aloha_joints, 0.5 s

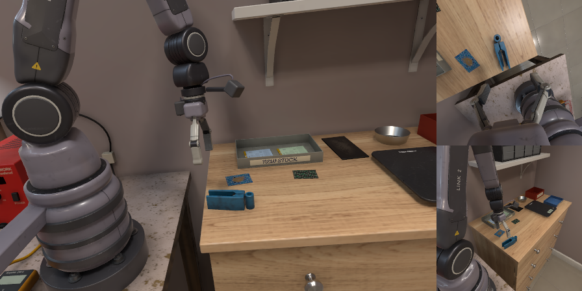R joints -19 19 145 -29 18 -125, 246 52 123, 5 -14 -99, -16 -98 13, 76. Camera 308 -441 349, -6 92 -39, 99 2 -10
[-0.325, 0.323, 2.539, -0.499, 0.314, -2.181, 0.83]

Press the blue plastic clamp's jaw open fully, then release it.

done
